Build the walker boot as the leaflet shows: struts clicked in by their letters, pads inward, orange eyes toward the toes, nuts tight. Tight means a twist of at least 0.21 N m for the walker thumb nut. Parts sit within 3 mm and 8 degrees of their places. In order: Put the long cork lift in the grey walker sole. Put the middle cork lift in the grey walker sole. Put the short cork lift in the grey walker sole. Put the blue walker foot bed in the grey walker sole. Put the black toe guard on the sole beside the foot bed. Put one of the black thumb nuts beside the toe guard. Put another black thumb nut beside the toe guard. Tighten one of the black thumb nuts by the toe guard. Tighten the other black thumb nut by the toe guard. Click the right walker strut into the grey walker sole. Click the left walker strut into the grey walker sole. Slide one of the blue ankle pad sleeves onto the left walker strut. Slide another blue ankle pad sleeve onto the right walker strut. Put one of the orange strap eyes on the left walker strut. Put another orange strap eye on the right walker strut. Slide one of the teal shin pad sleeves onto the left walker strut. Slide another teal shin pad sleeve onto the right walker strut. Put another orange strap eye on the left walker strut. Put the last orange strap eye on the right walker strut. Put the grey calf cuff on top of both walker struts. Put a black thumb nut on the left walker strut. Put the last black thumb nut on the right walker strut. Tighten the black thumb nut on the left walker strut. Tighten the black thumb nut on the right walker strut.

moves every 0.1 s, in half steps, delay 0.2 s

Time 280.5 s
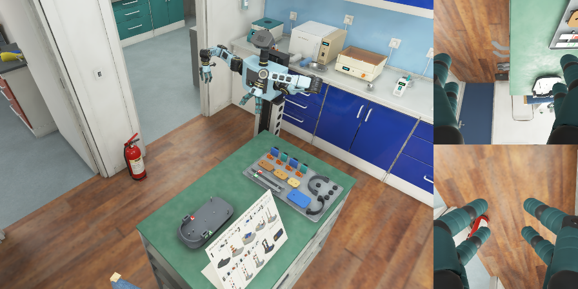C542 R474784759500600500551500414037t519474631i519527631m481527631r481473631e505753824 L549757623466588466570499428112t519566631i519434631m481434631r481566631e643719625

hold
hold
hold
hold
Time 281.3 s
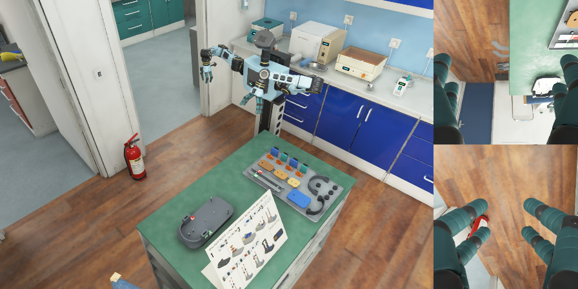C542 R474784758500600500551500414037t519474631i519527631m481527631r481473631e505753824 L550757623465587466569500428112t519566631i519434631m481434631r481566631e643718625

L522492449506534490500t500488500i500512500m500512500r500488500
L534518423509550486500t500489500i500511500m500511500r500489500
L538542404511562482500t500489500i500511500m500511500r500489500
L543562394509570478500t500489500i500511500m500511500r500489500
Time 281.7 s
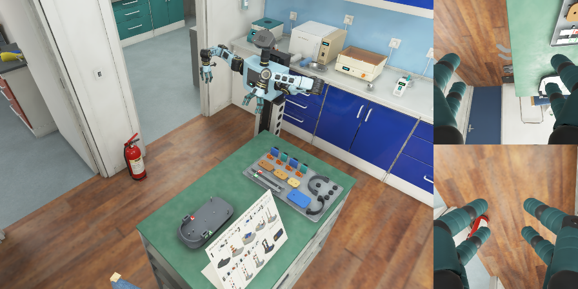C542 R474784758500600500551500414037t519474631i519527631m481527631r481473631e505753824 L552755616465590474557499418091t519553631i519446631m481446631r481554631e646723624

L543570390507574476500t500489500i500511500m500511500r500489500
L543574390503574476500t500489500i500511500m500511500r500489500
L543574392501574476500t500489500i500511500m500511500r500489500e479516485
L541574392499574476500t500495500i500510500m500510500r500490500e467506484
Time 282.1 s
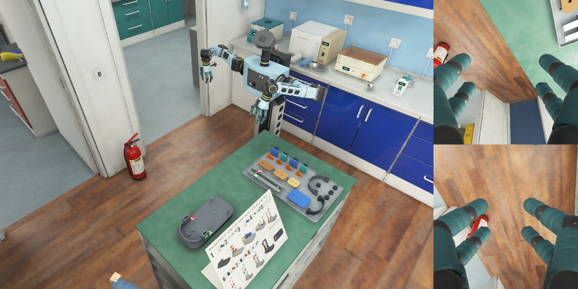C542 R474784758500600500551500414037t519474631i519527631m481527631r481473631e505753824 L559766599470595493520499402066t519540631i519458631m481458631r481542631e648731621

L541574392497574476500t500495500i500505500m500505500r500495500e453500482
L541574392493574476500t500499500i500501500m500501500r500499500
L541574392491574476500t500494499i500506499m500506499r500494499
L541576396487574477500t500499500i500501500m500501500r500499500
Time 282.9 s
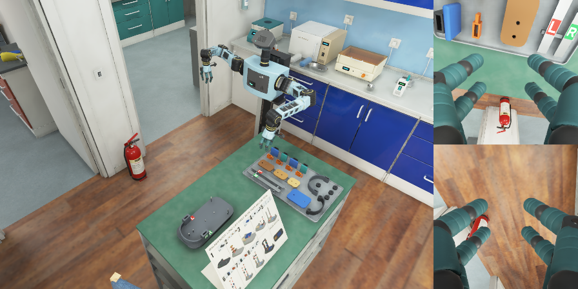C542 R474784758500600500551500414037t519474631i519527631m481527631r481473631e505753824 L572791565495600504441500419043t519529631i519470631m481470631r481530631e632735614

L509550478494516496500
L504528492
hold
hold
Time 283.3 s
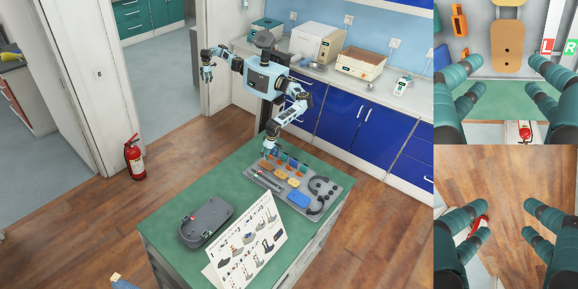C542 R474784758500600500551500414037t519474631i519527631m481527631r481473631e505753824 L575800559500600501431501427046t519531631i519469631m481468631r481531631e629738613

L500500502498500500500
hold
hold
L500508502
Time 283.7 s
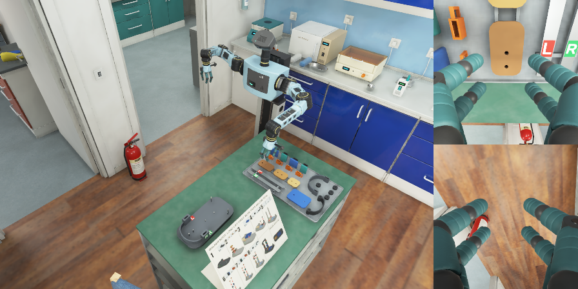C542 R474784758500600500551500414037t519474631i519527631m481527631r481473631e505753824 L575801559500600500431500428046t519531631i519469631m481469631r481531631e629739613

L500518502
L500534502
L500544500
L500552500
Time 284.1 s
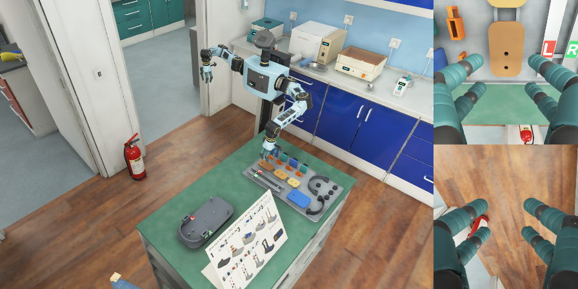C542 R474784758500600500551500414037t519474631i519527631m481527631r481473631e505753824 L574803559500600500431500428046t519531631i519469631m481469631r481531631e628739613

L500554500
L502556502
L502554502
L502546502
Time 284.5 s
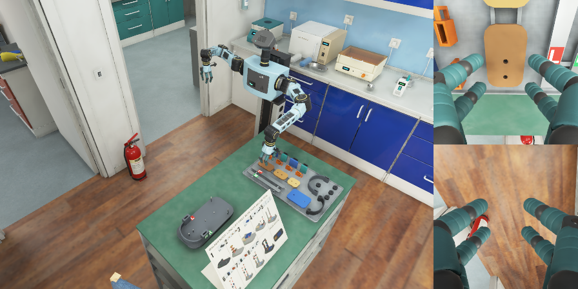C542 R474784758500600500551500414037t519474631i519527631m481527631r481473631e505753824 L574813559500600500431500428047t519531631i519469631m481468631r481531631e627743612

L502536502
L500520502
L502510502
hold
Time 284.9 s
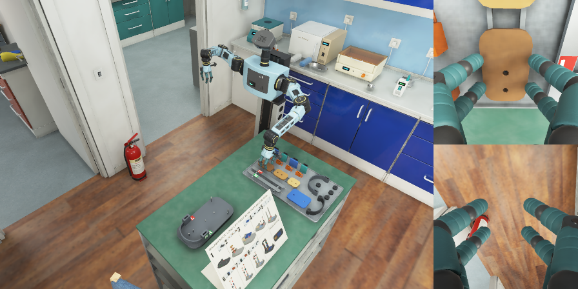C542 R474784758500600500551500414037t519474631i519527631m481527631r481473631e505753824 L574819559500600500431500428047t519531631i519469631m481468631r481531631e626745612

Lt500494500i500506500m500506500r500494500
Lt500488500i500512500m500512500r500488500
hold
Lt500498500i500502500m500502500r500498500
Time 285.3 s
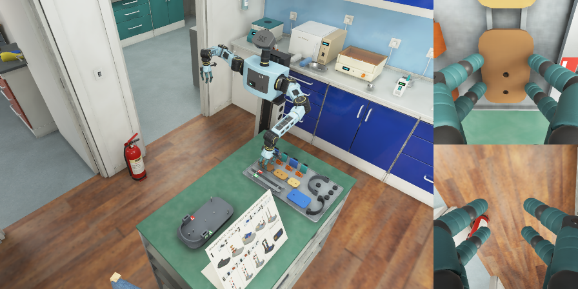C542 R474784758500600500551500414037t519474631i519527631m481527631r481473631e505753824 L574819559500600500431500428043t519529631i519470631m481470631r481530631e626745612

Lt500495498i500508498m500508498r500492498
Lt500490496i500516495m500516495r500485495
L502502500t500487495i500521493m500520493r500480493
L502494500t500487496
L502482500
L502460500
L502442502
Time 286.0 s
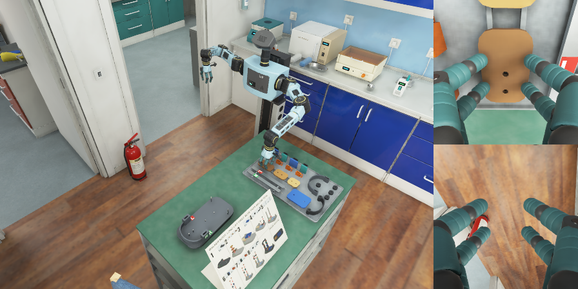C542 R474784758500600500551500414037t519474631i519527631m481527631r481473631e505753824 L574819559500600500431500428038t519527631i519473631m481473631r481527631e626745612

L502442504
L502452504
L500472502
hold
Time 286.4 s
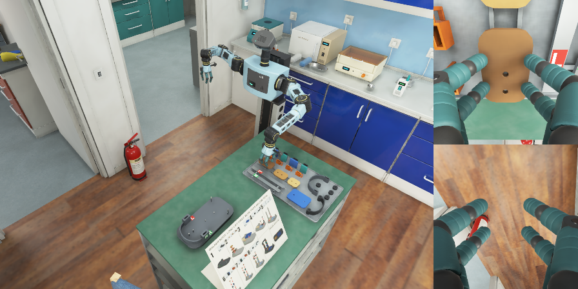C542 R474784758500600500551500414037t519474631i519527631m481527631r481473631e505753824 L574812559500600500431500428037t519527631i519473631m481473631r481527631e628743612

hold
hold
hold
L500486502
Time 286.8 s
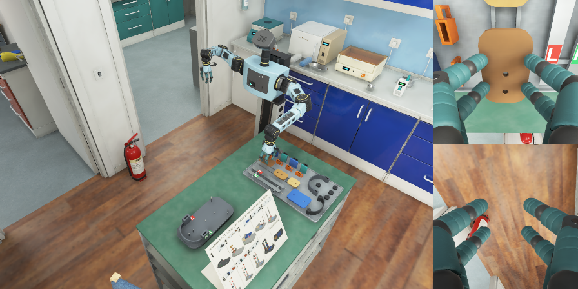C542 R474784758500600500551500414037t519474631i519527631m481527631r481473631e505753824 L574809559500600500431500428037t519527631i519473631m481473631r481527631e628742613

L496472506500496500500
L475452519500490500500
L452440534500482500500
L423438553500472500500
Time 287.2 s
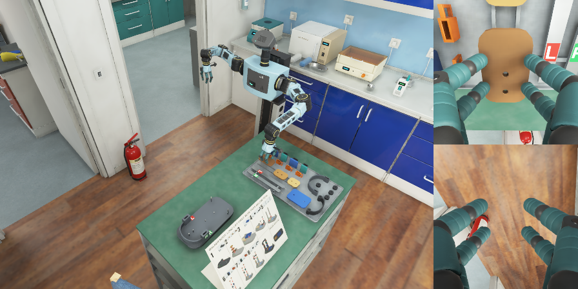C542 R474784758500600500551500414037t519474631i519527631m481527631r481473631e505753824 L573805560500600500432500426037t519527631i519473631m481473631r481527631e628741613

L403444566500464500500
L391454573500458498500
L386458577500456500500
L384458577500456500500
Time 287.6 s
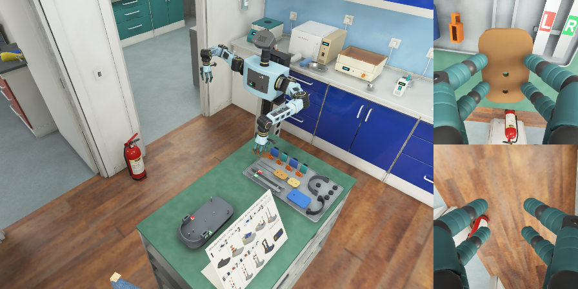C542 R474784758500600500551500414037t519474631i519527631m481527631r481473631e505753824 L559796569500600500447500415038t519527631i519473631m481473631r481527631e621736613

L386458579500458500500
L386458579500458500500
L386460579500456500500
L384462577500456502500e398480537
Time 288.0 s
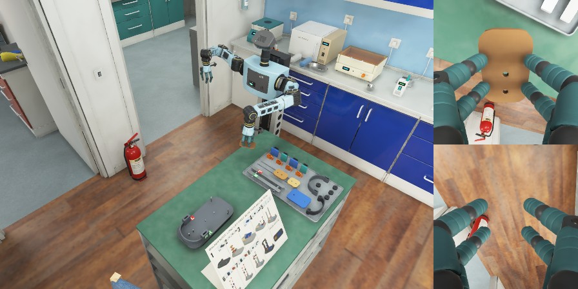C542 R474784758500600500551500414037t519474631i519527631m481527631r481473631e505753824 L539789581501600499469500405038t519527631i519473631m481473631r481527631e608732615

L386464577500456502500
L395480571500460502500
L409498564500466502500
L436518543500476502500
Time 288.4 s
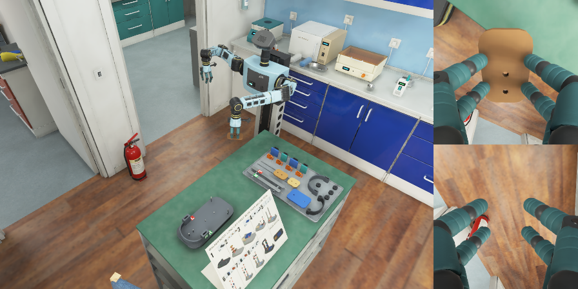C542 R474784758500600500551500414037t519474631i519527631m481527631r481473631e505753824 L522784592501600499491500400038t519527631i519473631m481473631r481527631e595730620

L465528524
L488524509500494502500
hold
hold
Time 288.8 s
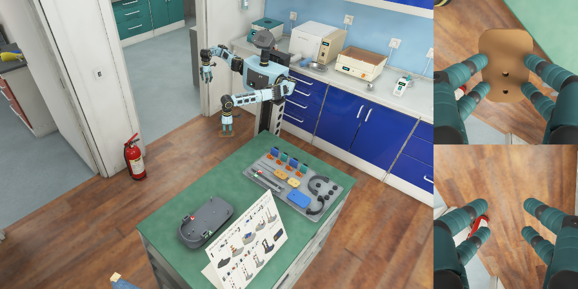C542 R474784758500600500551500414037t519474631i519527631m481527631r481473631e505753824 L511786599501600500504500400038t519527631i519473631m481473631r481527631e584731626

hold
L504498500
hold
hold
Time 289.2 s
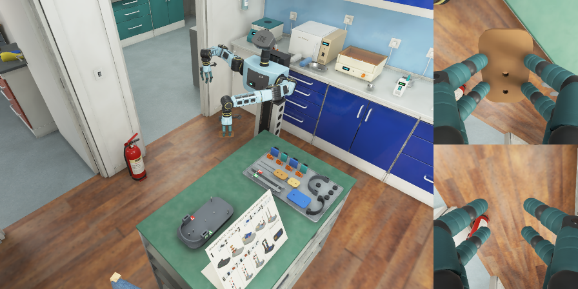C542 R474784758500600500551500414037t519474631i519527631m481527631r481473631e505753824 L511787599501600500505500400038t519527631i519473631m481473631r481527631e583732625

hold
L506498498
hold
hold
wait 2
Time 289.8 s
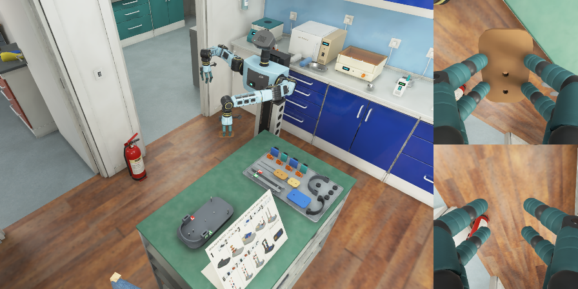C542 R474784758500600500551500414037t519474631i519527631m481527631r481473631e505753824 L512787599500600500505500400038t519527631i519473631m481473631r481527631e584732625

B503497500
B511488500
R500500500 B520476500
B526470500
L488502503500500498500 B525472500
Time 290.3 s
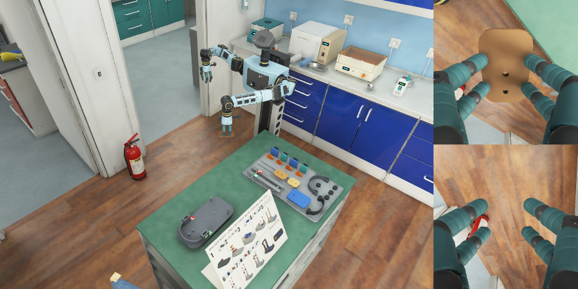C542 R472783758499600500551500414037t519474631i519527631m481527631r481473631e499753824 L509787599500600500505500400038t519527631i519473631m481473631r481527631e578732626

B516482500
B507492500
B504498502
B507498505
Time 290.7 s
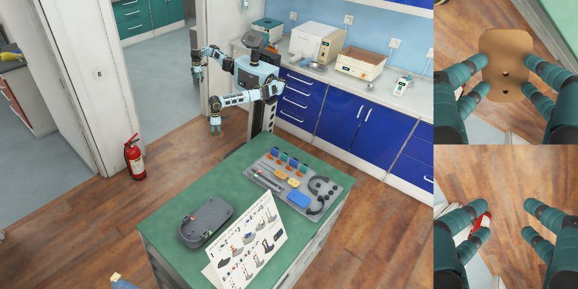C542 R455785759501600500551499414037t519474631i519527631m481527631r481473631e488753825 L492788600502600500505500400038t519527631i519473631m481473631r481527631e567732626

B512495508
B518492510
B523490512
B527489515
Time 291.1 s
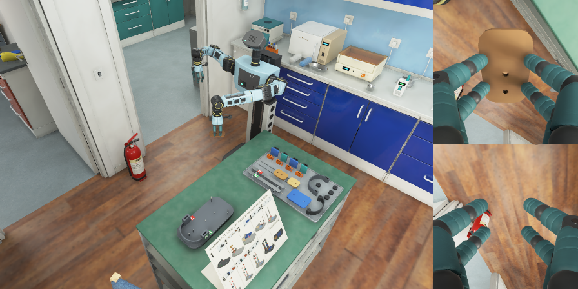C542 R455783756500600500553500415037t519474631i519527631m481527631r481473631e482753821 L495787597500600500506500400038t519527631i519473631m481473631r481527631e564732624

B531488518
B535486520
B539484522
B543483524
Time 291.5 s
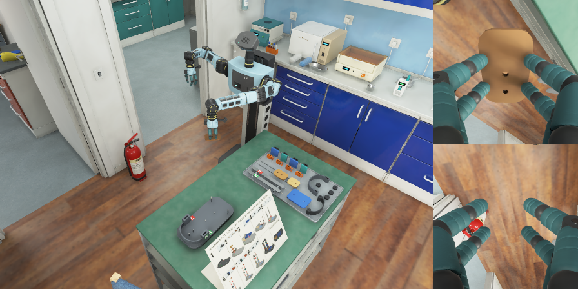C542 R442784746500600500556500417037t519474631i519527631m481527631r481473631e466753811 L489787589501600500511500401038t519527631i519473631m481473631r481527631e558732618

B546481527
B550480529
B553479530
B556478531
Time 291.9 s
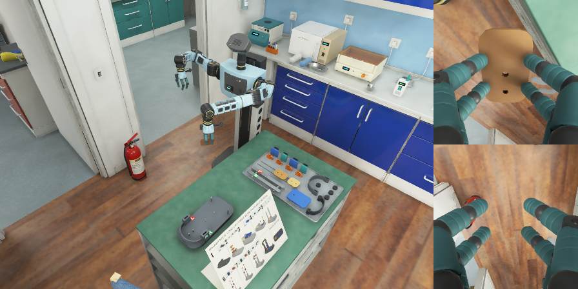C542 R423784728500600500562500422037t519474631i519527631m481527631r481473631e442753795 L481787575501600500518500402038t519527631i519473631m481473631r481527631e548732609

B558477533
B560476535
B563476536
B565475536
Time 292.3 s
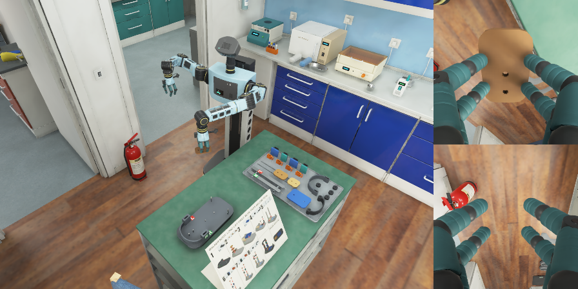C542 R402784704500600500569500428037t519474631i519527631m481527631r481473631e414753771 L474787557501600500527500404038t519527631i519473631m481473631r481527631e537732597

B566474537
B566474538
B567474539
B568474538
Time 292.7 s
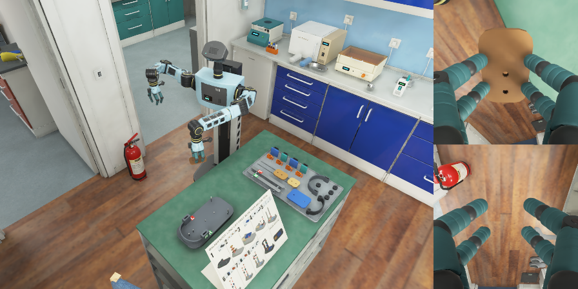C542 R383784678500600500575500434037t519474631i519527631m481527631r481473631e392753750 L468787538501600500535500406038t519527631i519473631m481473631r481527631e528732585

B568473538
B568473538
L502500502 B567474539
B566475538
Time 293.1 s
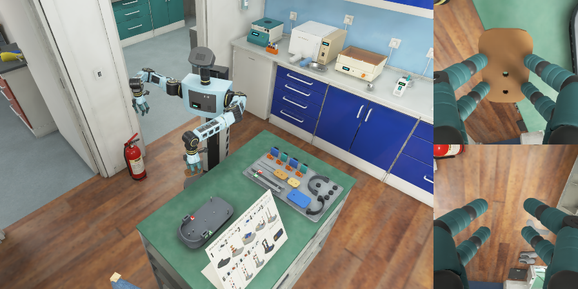C542 R362784640500600500583500444037t519474631i519527631m481527631r481473631e359753709 L463787512501600500546500411038t519527631i519473631m481473631r481527631e516732564

B565475537
B563475536
B561476535
B559477533
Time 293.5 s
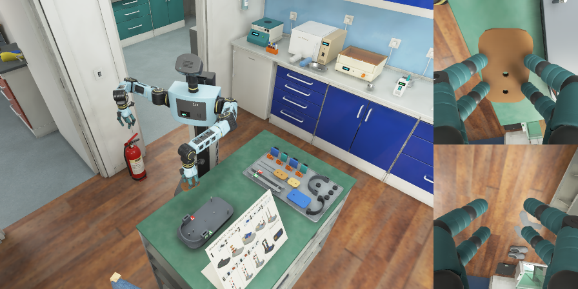C542 R347784606500600500588500453037t519474631i519527631m481527631r481473631e337753674 L462787489501600500556500417038t519527631i519473631m481473631r481527631e509732547

B557477532
B554478531
B551480529
B548481527
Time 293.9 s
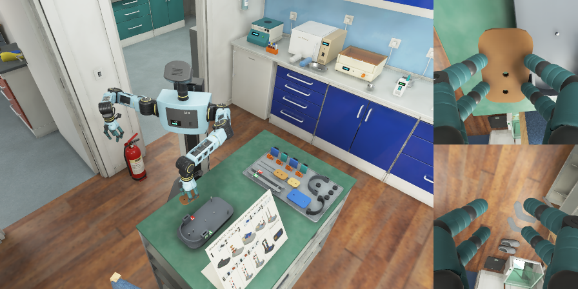C542 R338784578500600500592500461037t519474631i519527631m481527631r481473631e324753649 L462787471501600500562500422038t519527631i519473631m481473631r481527631e505732534

B544482525
B540483523
B536485521
B533487519
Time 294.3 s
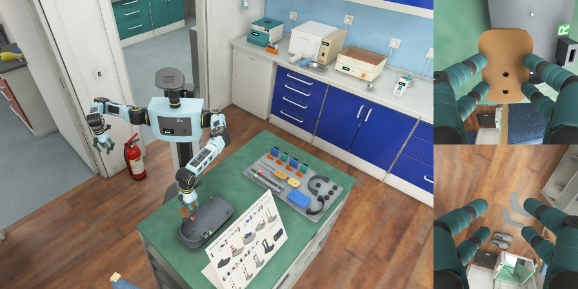C542 R332784551500600500595500468037t519474631i519527631m481527631r481473631e313753621 L464787454501600500568500427038t519527631i519473631m481473631r481527631e501732521

B529489516
B524490513
B519492511
B515494509
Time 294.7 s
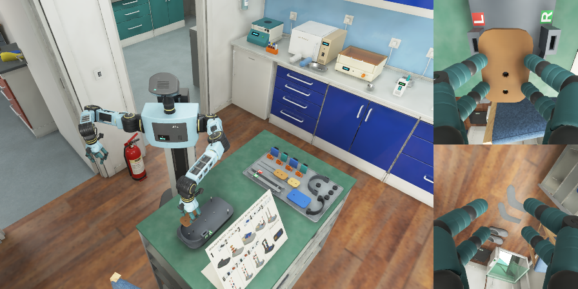C542 R328784530500600500596500474037t519474631i519527631m481527631r481473631e305753597 L466787441501600500573500431038t519527631i519473631m481473631r481527631e500732509

B510496506
B505497503
hold
hold
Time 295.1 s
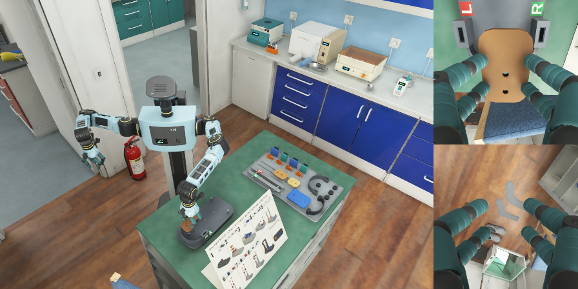C542 R327784522500600500597500476037t519474631i519527631m481527631r481473631e303753591 L467787437501600500574500433038t519527631i519473631m481473631r481527631e499732506

hold
hold
hold
L504506506
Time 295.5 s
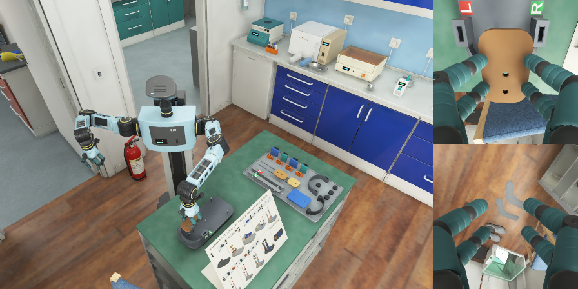C542 R327784522500600500597500476037t519474631i519527631m481527631r481473631e302753590 L467787437501600500574500433038t519527631i519473631m481473631r481527631e499732506

L505512512
L507530520
L509548522
L509562520
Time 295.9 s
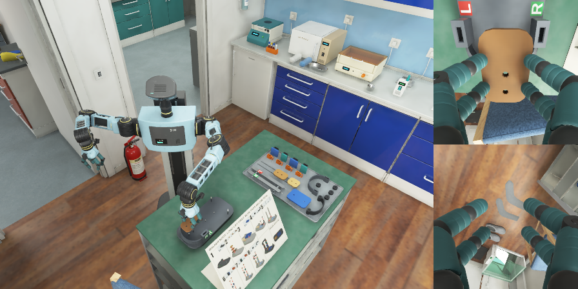C542 R327784522500600500597500476037t519474631i519527631m481527631r481473631e302753590 L467788437501600500574500433038t519527631i519473631m481473631r481527631e500732506

L507566514
L504556508
L502542506
hold
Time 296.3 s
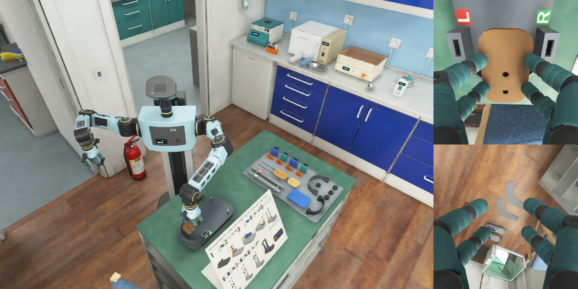C542 R327784522500600500597500476037t519474631i519527631m481527631r481473631e302753590 L468798440501600500574500433038t519527631i519473631m481473631r481527631e505735507

hold
hold
L502500502
hold
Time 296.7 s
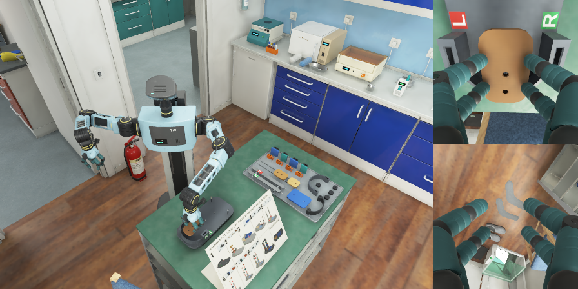C542 R327784522500600500597500476037t519474631i519527631m481527631r481473631e302753590 L468802440501600500574500433038t519527631i519473631m481473631r481527631e505736506

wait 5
L500506502
L500512504502498502500
L500518504
L502520506
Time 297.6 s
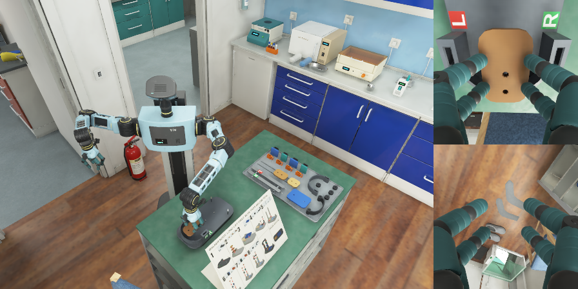C542 R327784522500600500597500476037t519474631i519527631m481527631r481473631e302753590 L468803440500600501574500433038t519527631i519473631m481473631r481527631e505737506

L502518504
L502516504
L502518502
L502520502
